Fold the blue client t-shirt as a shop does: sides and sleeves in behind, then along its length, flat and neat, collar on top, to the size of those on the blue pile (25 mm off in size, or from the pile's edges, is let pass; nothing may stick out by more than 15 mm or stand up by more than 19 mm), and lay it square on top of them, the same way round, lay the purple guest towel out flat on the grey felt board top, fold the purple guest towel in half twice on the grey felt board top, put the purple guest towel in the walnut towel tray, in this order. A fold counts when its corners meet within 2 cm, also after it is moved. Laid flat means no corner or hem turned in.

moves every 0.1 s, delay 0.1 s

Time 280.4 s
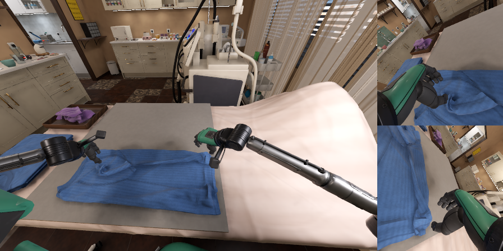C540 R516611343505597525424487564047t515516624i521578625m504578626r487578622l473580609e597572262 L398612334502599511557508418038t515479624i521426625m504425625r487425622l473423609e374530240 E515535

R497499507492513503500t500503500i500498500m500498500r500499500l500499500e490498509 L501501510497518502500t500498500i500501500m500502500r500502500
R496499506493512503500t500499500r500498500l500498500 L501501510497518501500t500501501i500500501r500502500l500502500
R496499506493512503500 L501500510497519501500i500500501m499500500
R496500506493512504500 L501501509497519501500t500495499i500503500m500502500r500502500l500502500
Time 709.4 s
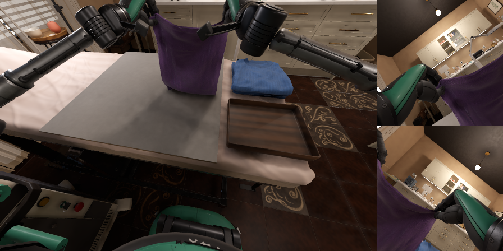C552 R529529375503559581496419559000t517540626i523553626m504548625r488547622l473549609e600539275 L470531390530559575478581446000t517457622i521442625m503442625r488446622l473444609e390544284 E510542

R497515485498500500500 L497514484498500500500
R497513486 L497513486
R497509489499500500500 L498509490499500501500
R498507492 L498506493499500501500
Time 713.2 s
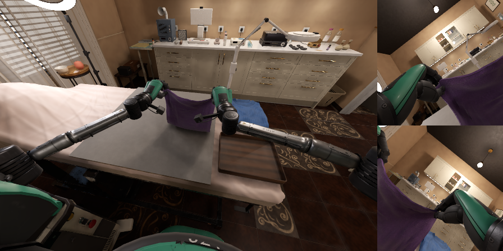C544 R531580382503562579496421562000t517540626i523553626m504548625r488547622l473549609e598560276 L471582397529562573477579443000t517457622i521442625m503442625r488446622l473444609e396568284 E510542

L500499500
hold
R500498500
hold
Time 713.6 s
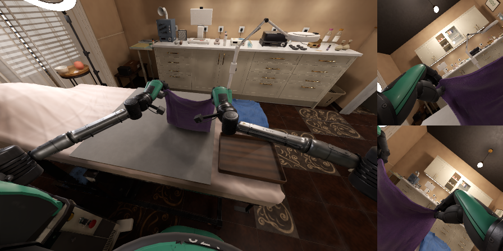C544 R531580382503562579496421562000t517540626i523553626m504548625r488547622l473549609e598560276 L471582397529562573477579443000t517457622i521442625m503442625r488446622l473444609e396568284 E510542

hold
hold
hold
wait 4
R499501497 L499501497
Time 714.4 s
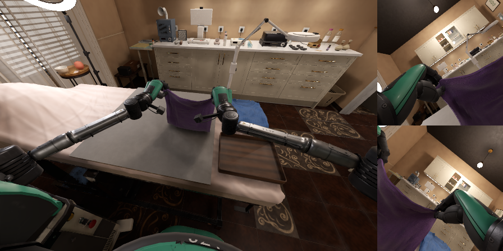C544 R531580382503562579496421562000t517540626i523553626m504548625r488547622l473549609e598560276 L471581397529562573477579443000t517457622i521442625m503442625r488446622l473444609e396568284 E510542

R499504494499499500500 L498504494
R498508491 L497508490499500500500
R497510488499500499500 L496510488
R496513485498500499500 L495513485498501501500
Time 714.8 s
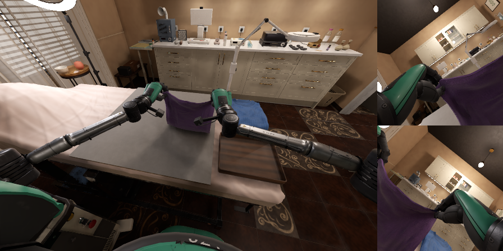C544 R530582379502562578496422562000t517540626i523553626m504548625r488547622l473549609e598561275 L470584394529562573477578442000t517457622i521442625m503442625r488446622l473444609e395568282 E510542

R496515484498500500500 L495515483498501501500
R496516483498500500500e502504495 L494516482498500501500
R496516483498500500500e501503495 L495517482498500501500
R496515483497500500500 L494516482498500501500
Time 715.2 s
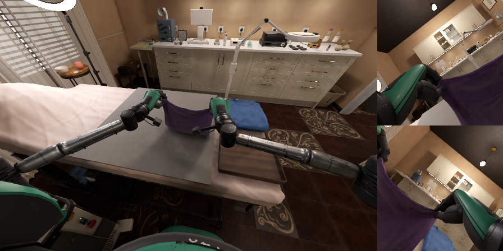C544 R528589373503564576495424565000t517540626i523553626m504548625r488547622l473549609e599564273 L468591387528565571476576440000t517457622i521442624m503442625r488446622l473444609e392569277 E510542

R496517483497500500500 L495516482498500501500
R495517482 L495517482497500501500
R496516483498500499500 L495516483
R496516483497500499500 L494516483498500501500e493497490
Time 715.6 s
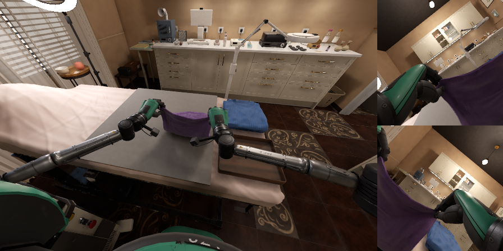C544 R526597366503567574495426567000t517540626i523553626m504548625r488547622l473549609e600567271 L466598380528567569475574438000t517457622i521442624m503442625r488446622l473444609e389570272 E510542

R496516483 L495516482498500501500e492495491
R496517482498500500500 L495516482497500501500
R496517482497500500500e501504496 L495517482
R496516483497500500500 L495516483498500501500
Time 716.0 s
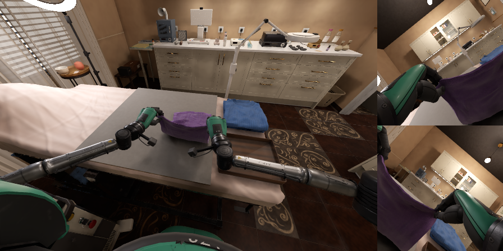C544 R525604358503569572494428569000t517540626i523553626m504548625r488547622l473549609e600570269 L464605372527570566474572435000t517457622i521442624m503442625r488446622l473444609e386568267 E510542

R496516483498500500500 L496516482498500501500
R496518482498500500500 L495517482497500501500
R497517483498500500500 L495517482
R496517483498500500500 L496516483498500501500
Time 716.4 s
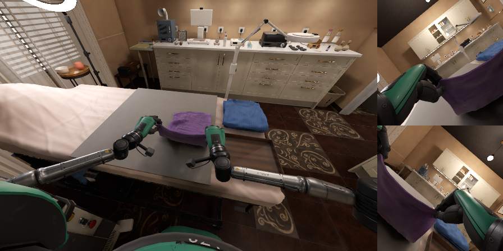C544 R523612351503572570494431572000t517540626i523553627m504548625r488547622l473549609e600573267 L461613365526572564473569433000t517458622i521442624m503442625r488446622l473444609e384567263 E510542

R496518483497500500500 L496516483498500501500
R496517483e499505497 L495516483498500501500
R496517483498500500500 L495517483498500501500
R496517483498500499500 L496517483498500500500
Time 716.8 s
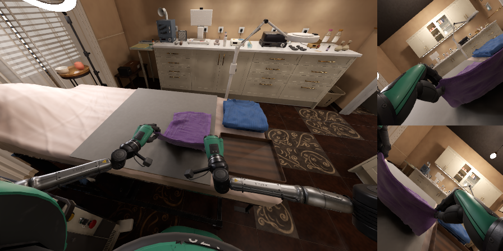C544 R521619344503574567494433574000t517540626i523553627m504548625r488547622l473549609e599576265 L460619358525574563472567431000t517458622i521442624m503443625r488446622l473444609e383567260 E510542

R496517483497500499500 L496516482498500500500
R496517482497500500500 L496516482497500501500
R496517482497500500500 L496516483
R497518483 L496517483497500501500
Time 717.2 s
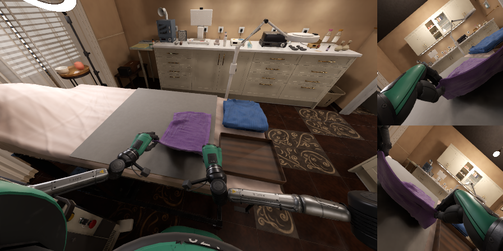C544 R520627337504576565494436576000t517540626i523553627m504548625r488547622l473549609e598579262 L458627350524576560472565429000t517458622i521442624m503443625r488446622l473444609e381566257 E510542

R497517484498500500500 L496517483497500501500
R496517483497500500500e497506497 L496517483498500501500
R496517483497500500500e496505497 L496517483498500501500
R496518483498500500500e496506496 L496517483498500501500
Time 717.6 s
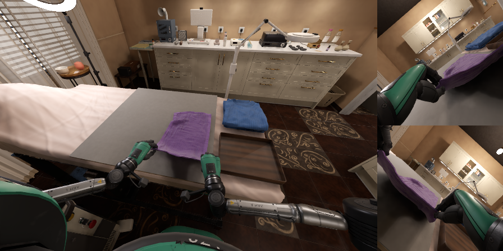C544 R518634330504578562494438579000t517540626i523553627m504548625r488547622l473549609e597582260 L456634343523578558471562427000t517458622i521442624m503443625r488446622l473444609e381566254 E510542

R496517483497500500500 L496517483497500501500
R497515484 L497517485497500501500
R498513486498500499500 L497514487498500501500
R498510490498500499500 L498510490499500501500
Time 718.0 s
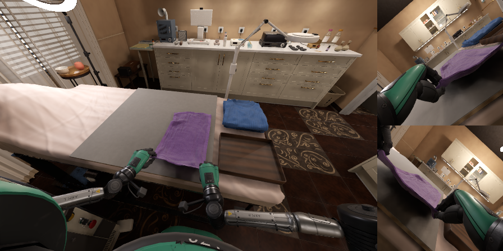C544 R517641323504580559494441580000t517540626i523553627m504548625r488547622l473549609e595585258 L455641337522581555470559425000t517458622i521442624m503443625r488446622l473444609e381567252 E510542

R498507493498500500500 L499507493498500501500
L500504496
R500501499
hold
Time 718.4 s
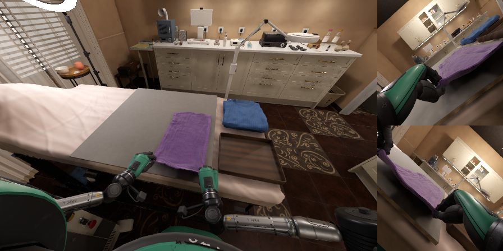C544 R516644320505581558493443582000t517540626i523553627m504548625r488547622l473549609e594587257 L454644334521582553470557424000t517458622i521442624m503443625r488446622l473444609e381567251 E510542

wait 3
R499503495 L498503497
R498507491 L497507494
R497509489 L497509492
R497509490 L497509493
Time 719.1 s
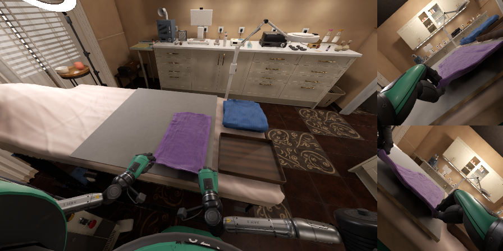C544 R516645319505581558493443582000t517540626i523553627m504548625r488547622l473549609e594587256 L454645333521582553470557424000t517458622i521442624m503443625r488446622l473444609e381567251 E510542

L498506495
R500502498 L499502498
R500500499
hold
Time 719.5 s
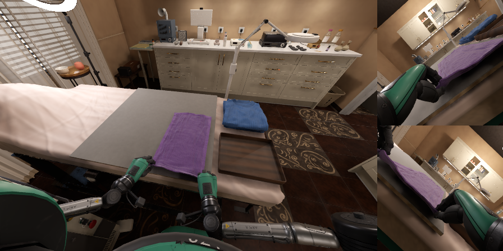C544 R515648316505581558493442582000t517540626i523553627m504548625r488547622l473549609e593589255 L453648331521582553470557424000t517458622i521442624m503443625r488446622l473444609e381568250 E510542

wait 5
Rt499518494i497489496m500498498r500501500l500501500
Rt499509496i498495498m500502499r500505500l499505500
Rt498499498i499504500m500507500r500510501l499509500
Rt499496499i500505500m500508501r500510500
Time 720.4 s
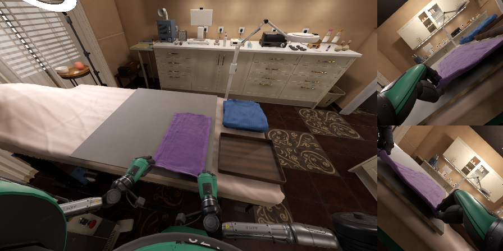C544 R515648316505581558493443582000t516540626i521555627m504550625r488550622l472552609e593589255 L453648331521582553470557424000t517458622i521442624m503443625r488446622l473444609e381568250 E510542

Rt499496499i500503499m501508501r500506499l500506500
Ri500501498m500504500r500502499l501503500
Rm500501500
hold
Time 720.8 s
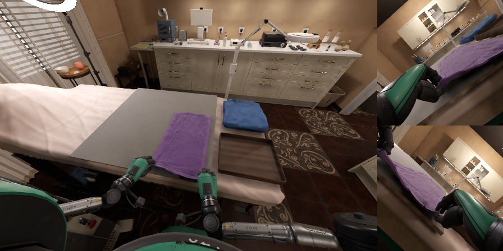C544 R515648316505581558493443582007t515536624i521558625m504558625r488558621l472559609e593589255 L453648331521582553470557424000t517458622i521442624m503443625r488446622l473444609e381568250 E510542

Rt500497500i500503501m500502500r500503500l500503500 Lt500495498i500505499r500499500
R500500499 L500499499t499500501i500502500m501500500r500497500l499497500
R500499498t500495500i500504500m500505500r500505500l500505500 L499499498t499509502i500496500m501496500r500492500l500493500
L499499498t498511502i500495500m500494500r500491500l499491500
R500499498t500496500i500504500m500505500r500504500l500505500 L500499498t499512502i500494501m500494501r500492500l500492500
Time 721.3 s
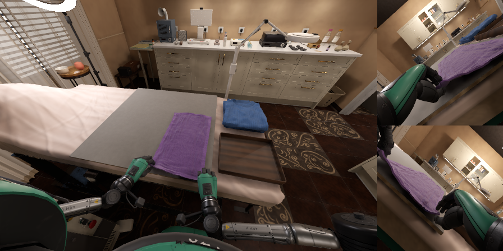C544 R515648316505581558493443582015t515532624i521561625m504562625r488562621l473564609e593589255 L452648330521582553470557424007t516463623i521440625m504440625r488441622l473439609e381568250 E510542

R499499497t500497500i500504500r500504500l500504500 L500499497t500508501i500495501m500495501r500494500l500494500
R499498495t500496500i500505500m500504500r500505500l500505500 L499498495t500505500i500496500m500496500r500496500l500495500
R497497491m500503500e500500501 L498497491t500503500i500496500m500497500r500496500l500496500
R496496488t501496500i500503500m500503500r500503500l500503500 L497496487t500503500m500497500
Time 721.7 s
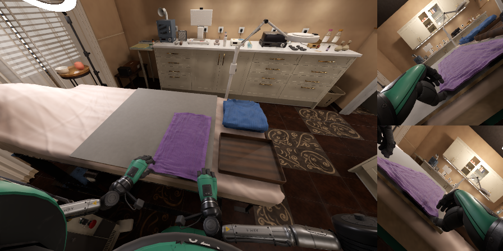C544 R515647314505582558493443582024t514527624i521567625m504567625r487568621l473569609e593589254 L452647329521582553470557424024t515473625i521434625m504434625r488433622l472431609e381567250 E510542

R495495486m500502500 L497496484i500497500r500497500l500498500
R495495485t500497500i500502500m500503500r500502500l500502500 L497495484t500503500i500497500m500497500l500497500
R495494486m500502500 L497494484r500498500l500498500
R495493488t500499500 L497492486
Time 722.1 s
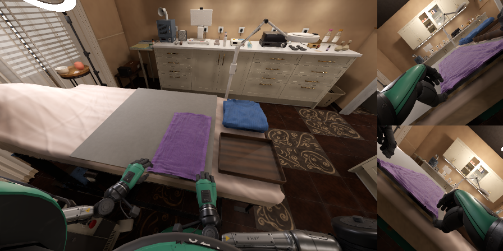C544 R513645308505581558493443582031t515524624i521569625m504570625r487570621l473572609e593590253 L451645322521582553470557424030t515476625i521430625m504430625r488430622l472428609e379563249 E510542

R495491489 L497491487
R495490491 L497491488
R496490493 L498490490
R497491495 L499491492
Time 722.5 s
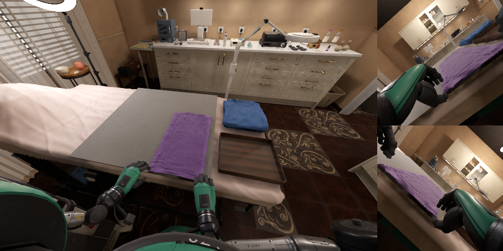C544 R511642304505582558493443582032t515524624i521570625m504571625r487571621l473572609e592591252 L450641317521582553470557424032t515477625i521430625m504430625r488429622l472427609e377557250 E510542

R498493497 L499493495
R499495498 L500496497
hold
hold
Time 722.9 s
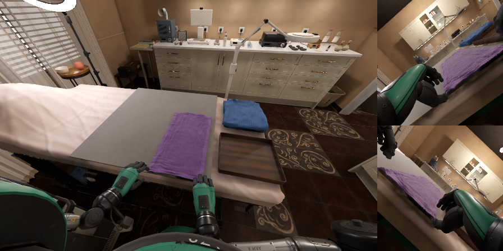C544 R510639302505582558493443582032t515524624i521570625m504571625r487571621l473572609e592591252 L449639315521582553470557424032t515477625i521430625m504430625r488429622l472427609e376553252 E510542

hold
hold
hold
R500500501
Re500498504
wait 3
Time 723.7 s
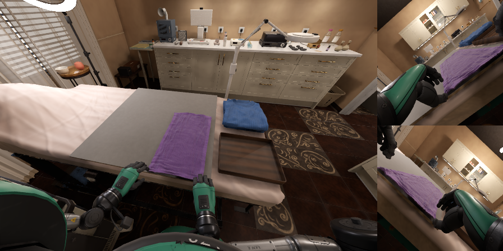C544 R510639303505581558493442582032t515524624i521570625m504571625r487571621l473572609e592591253 L449639315521582553470557424032t515477625i521430625m504430625r488429622l472427609e376553252 E510542

R501501503499500500500m500499500 L500500503499500500500i500501500
R501502507497500500500i500501500r500499500l500499500 L501502507498500501500t500498500m500501500r500502500l500501500
R503504512495500500500t500505500i500498500m500499500 L501504512496500502500t500499500i500501500
R503506515493500500500t500502500i500499500m500498500r500498500l500498500 L502506516494500502500t500497500i500503500m500503500r500503500l500503500
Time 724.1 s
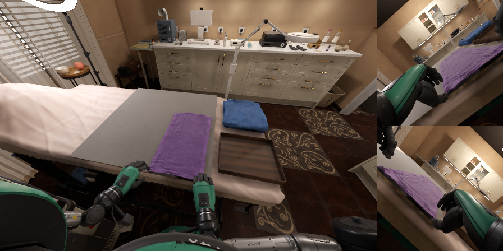C544 R510640305505583556493445583031t515524624i521570625m504570625r487570621l472572609e592590253 L450640317520583551469555423031t515476625i521430625m504430625r488430622l472428609e376553252 E510542

R504509518491501500500t500502500m500499500r500498500l500498500 L502509519491500503500t500495499m500501500
R503511519489501500500t500506499i499497500m500497500r500498500 L503512519490500504500t500498500m500502500
R502512517490501501500t500501500i499500500m500499500 L503512516491500504500
R501513513492501501500t500505499i500498499m500498499e499496507 L502512512492500503500
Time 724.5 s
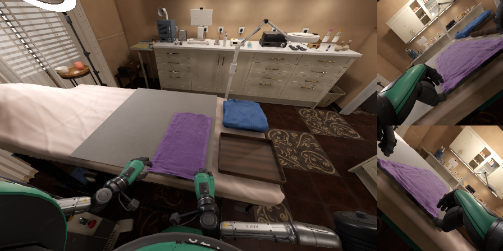C544 R512644312505590544494457590023t515529624i521567625m504567625r487568621l472570609e593589255 L450644324516590541467544417025t515473624i521433625m504432625r488432622l472430609e377557252 E510542

R501511507494500501500t500497501i500499500m501500500 L502511507494500502500
R501508504496500501500m501500500 L501508503496500502500
Ri500500501m500500501 L500504501
R500501500499500500500t500499500 L500501500
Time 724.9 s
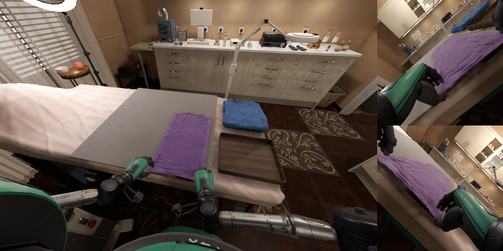C544 R512649314504593536496464593025t515527625i521567625m505567625r487568621l472570609e592588257 L451649327513593534466536413025t515473625i521433625m504433625r488432622l472430609e379561253 E510542

hold
hold
R500503500 L500503500
R500506499 L500506500
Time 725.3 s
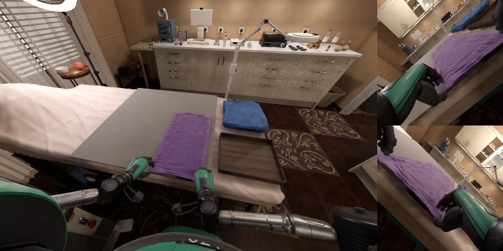C544 R512649314504593536495464593025t515527624i521567626m504567626r487568621l472570609e592588257 L451649327513593534465536413025t515473625i521433625m504433625r488432622l472430609e379561253 E510542

R500507499 L500508500e502505502
R500506500 L500507500e502504502
R500504500 L500504500
hold
